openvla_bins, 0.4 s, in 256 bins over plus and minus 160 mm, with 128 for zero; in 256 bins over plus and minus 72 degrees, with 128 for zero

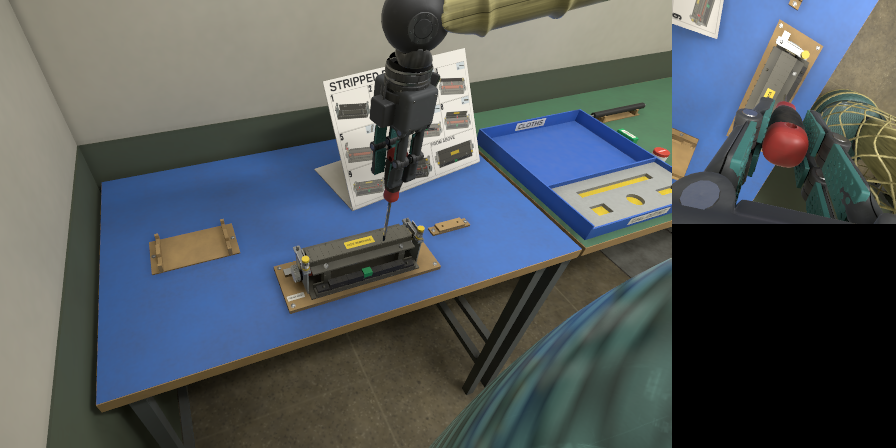R 95 -93 680, -2 72 70, 54 60 -59, 31. Base. Camera 671, 3 -72 -69

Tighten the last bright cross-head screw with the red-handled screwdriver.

91 135 117 130 73 74 49 128 128 128
